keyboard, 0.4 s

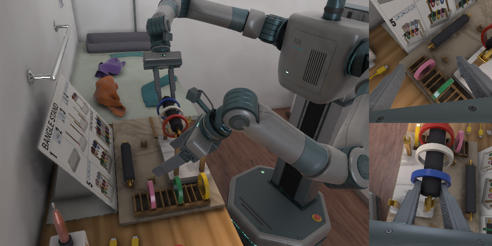R -41 463 825, 15 80 -59, -97 0 -24, 35. L -25 479 550, -58 76 29, 36 -7 93, 98. Base. Camera 682, 2 56 83, 100 -4 0

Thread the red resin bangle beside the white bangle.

R> x34 L> d2 f39 s5 i1 q15 l1
